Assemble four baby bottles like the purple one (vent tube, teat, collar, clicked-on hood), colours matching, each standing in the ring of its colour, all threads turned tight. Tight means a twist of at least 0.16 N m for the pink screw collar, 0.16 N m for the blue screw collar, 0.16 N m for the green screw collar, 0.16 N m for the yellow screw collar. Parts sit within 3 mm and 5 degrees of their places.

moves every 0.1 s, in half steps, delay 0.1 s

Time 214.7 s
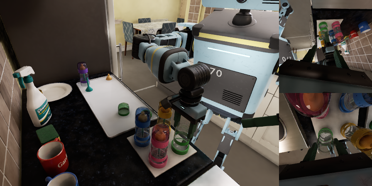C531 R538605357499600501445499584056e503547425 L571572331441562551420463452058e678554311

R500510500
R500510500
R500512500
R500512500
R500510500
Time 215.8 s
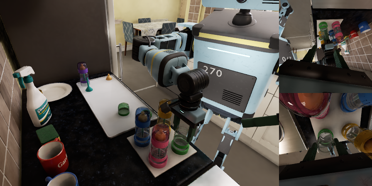C531 R538609357499600501445499584070e503549425 L571572331441562551420463452058e678554311

hold
R500492500
R500482500
R500462500e500472502
R498438502
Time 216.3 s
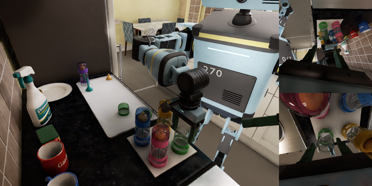C531 R538606357499600501445499584070e503546425 L571572331441562551420463452058e678554311

R493418507500502500500
R484408516500506500500
R471416527500510500500
R460442539500516500500
R447468550500520500500 L494500505
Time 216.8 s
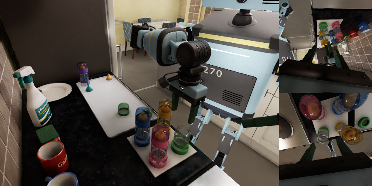C531 R533584361499600500450499587070e500536432 L571572331441562551420463452058e678554311

R434486563500526500500 L487498511
R425496570502530500464 L473498527
R420500575502530500500e459498587 L455496547
R420504575500530500500e463500590 L438496561
R422508575500530500500e469506590 L429494570e428486488
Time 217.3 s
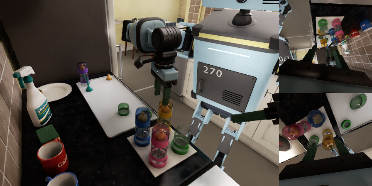C531 R512582382499600500477500597039e488535455 L561571340441562551420463452058e669554309

R422514575502530500500 L424494577
R422514575500530500500 L424492577
R422516575500530500500 L424496577
R424514575502530502500 L424494577
R424516575502530502500 L424492579
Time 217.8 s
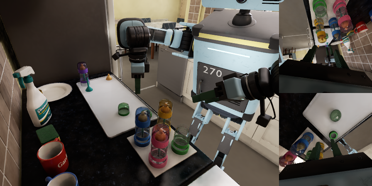C531 R492585400500600500503500600034e483540479 L542570359441563551420463453058e645549308

R423516573500530500500e502508576 L424492579500500502500
R422514575500532500500 L422494577
R422514575500530500500 L424494577
R422518575500530500500 L426494576
R422514575500530502500 L426492574
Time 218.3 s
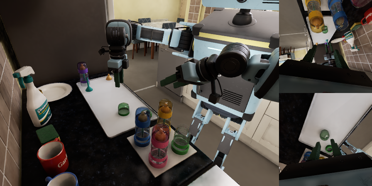C531 R469590423500600500535500594034e484544499 L519568383440562551420462453058e618544317

R424514575502530502500 L431494570
R423514573500530500500 L444496558
R423514573500530500500 L458496543
R423516573500530502500 L473498527
R423516573500530502500e509504525 L485498514
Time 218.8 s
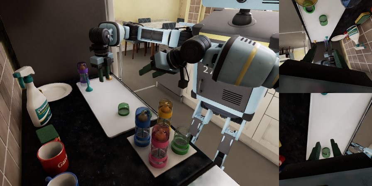C531 R448594444500600500560500580034e487547510 L505567397440562550421462453058e602541327

R422514575500530502500e503500514 L494498505
R423514573500530500500e503502508
R425514570500530500500
R431516566502528502500
R441516555502522502500
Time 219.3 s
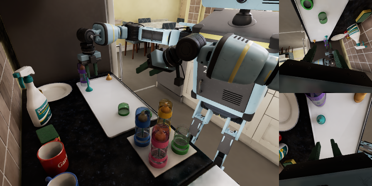C531 R427598464500600501580499560034e488548511 L504566398440562550421462453058e601541328

R458512539500516502500
R474510523500510502500
R487508511500504500500
R494506505500502500500
hold
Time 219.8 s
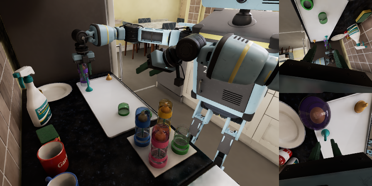C531 R421601470500600501585499553034e487549509 L504566398440562550421462453058e602541328

hold
hold
R500514500
R500530500
R500540500
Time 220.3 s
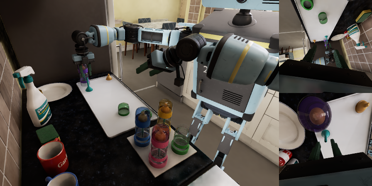C531 R421604470500600501585500552034e487550509 L504566398440562550421462453058e602541328

R500542500
R500534500
R500520500
R500508500 L500500500
hold
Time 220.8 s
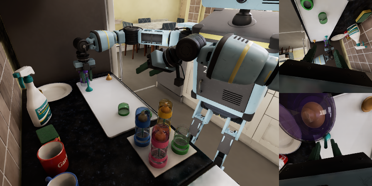C531 R420612470500600501585500552034e487552509 L504566398440562550421462453058e602541328

hold
R500500500500500498474
hold
R500500500500500500500
hold
hold
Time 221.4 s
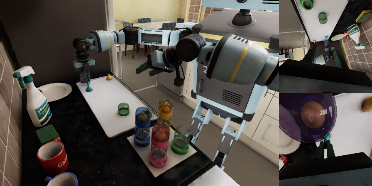C531 R420612470500600501585499553009e487552509 L504566397440562550421462453058e602541328

hold
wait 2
R500486500
R504472498500498500500
R515458488500492500500
R530452479500484500500
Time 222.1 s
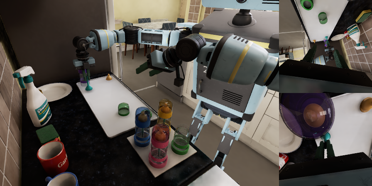C531 R422606469500600501584499555009e487551510 L504566398440562550421462453058e602541328

R548454463500476500500
R563460451500468500500
R571462446500462500500e505484513
R573464446500462500500
R571466448494464499500
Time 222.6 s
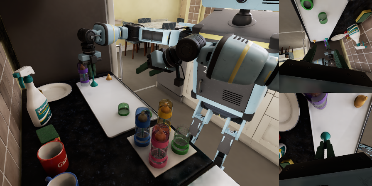C531 R438595456499600501564500577009e489547514 L504567397440562550421462453058e601541328

R565468449486466498500
R559472451480470498500
R557472452476472499500
R557472452476470499500
R557470452476470501500
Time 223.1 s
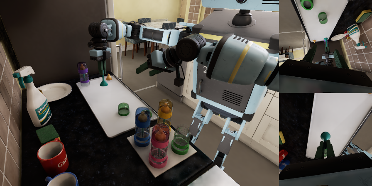C531 R455587443502598483538515591009e491547519 L504566398440562550421462453058e601541328

R557470452474472503500
R557472452474472503500
R557472454474474505500
R557470454473474507500
R557470452473472507500
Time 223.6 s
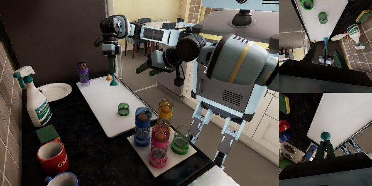C531 R469579431505593463515536592009e493548522 L504566398440562550421462453058e601541328

R555470452475474509500e502494504
R555470454475476509500e502492504
R557468454473476511500 Le502492500
R557470454473476513500
R554468456473478513500
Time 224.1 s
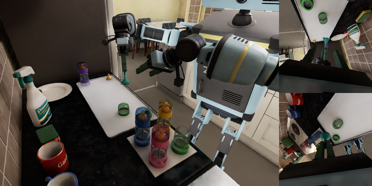C531 R487570416508580440486560579009e494547523 L504566398440562550421461453058e602540328

R546476463477482511500
R535480470483486510500
R524486479489490507500
R515492488492494503500
R505496493
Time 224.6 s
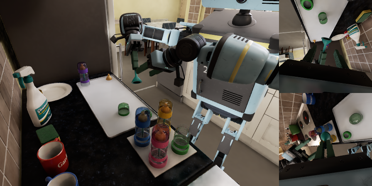C531 R495565409509572431472569567009e493546522 L504566397440562550421462453058e602540328

R502498498498498500500
hold
hold
L496512498
L492524497
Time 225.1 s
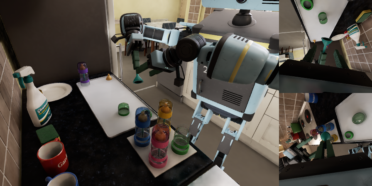C531 R496565409510570430471570566009e493547522 L504567397440562550421461453058e601541328

R500502500 L483542496
L477552496
L474548505
L475534513
L481520514
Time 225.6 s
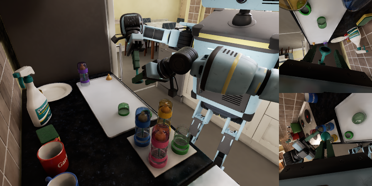C531 R496565409510571430471570566009e493547522 L498579398440562551421462453058e597548331

L489512509
L496506502
hold
hold
L500500500500500500480
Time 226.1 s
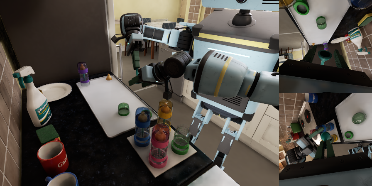C531 R496565409510571430471570566009e493547522 L497580399440562550421461453058e596549332

hold
hold
hold
hold
hold
R500500500500500500521
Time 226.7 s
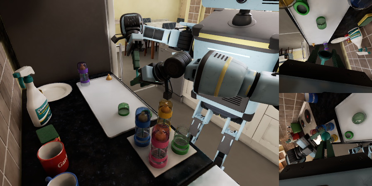C531 R496565409510571430471570566009e493547522 L497580399440562551421461453042e596549332

hold
hold
hold
R498496504500500500504
R497486512
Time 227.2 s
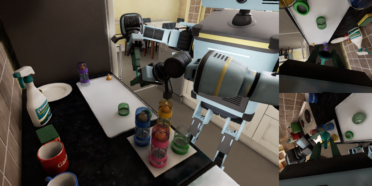C531 R495564409510571430471570566034e493547522 L497580399440562551421462453041e596549332

R495474527
R493464543502502500500
R486472558506504499500
R475496565514506499500
R464524572522508496500
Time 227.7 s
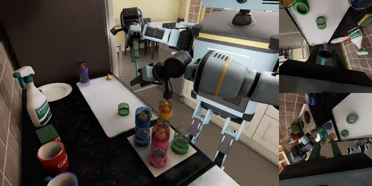C531 R491559424508575435475565572034e498547529 L497580399440562551421461453041e596549332

R456544581527512493500
R453554588529514493500
R453556590532516495500
R453556590532516495500 L500500500487514511500
R453554590532516497500 L500500500463538532500
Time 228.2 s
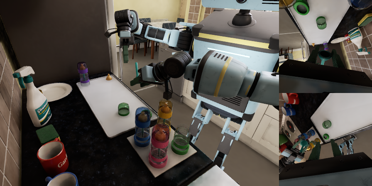C531 R480573445506589454488546588034e504551538 L497580399440562551420457458041e596549332

R451554590530518497500 L500500500445554546500
R451554590530518499500 L500498500439558551500
R453554590532518499500 L500498500439560551500
R453552590530518501500e509508511 L500500500441560551500
R453552590530518501500e509510511 L498502500441560551500
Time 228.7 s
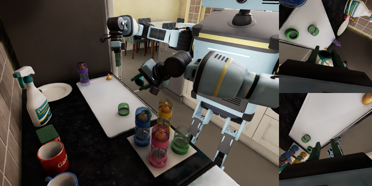C531 R465589473503599483506517598034e509552542 L497580399440562551452422540041e596551332

R453552590530518503500e507506509 L500502500439560551500
R451550588526518503500e509502509 L500498500439560553500
R453552586518518502500e513502513 L500500500439560551500
R455552583510518501500e516506514 L500502500439560551500
R456548579502516502500 L500498500439562551500
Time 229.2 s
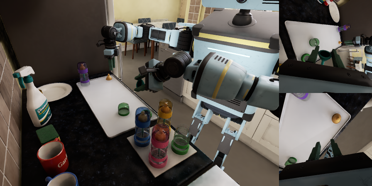C531 R454602495501600500521500598034e512553545 L496580399440562550517449584041e596553332

R462546573500514500500 L500502500439562551500
R468540558500512500500 L500500500441560551500
R476532541500510502500 L500500500454546541500
R486522524502506502500 L500500500478522520500
R493512511 L500500500494506505500
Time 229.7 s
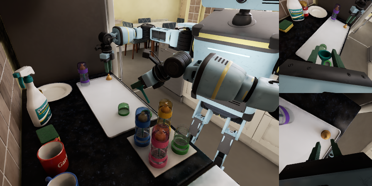C531 R446612509500600500531499595034e514554546 L496580399440562550565501576041e596554332

R496504504500500500500
R498502502
hold
hold
hold
R500508498 L506492495502500502500
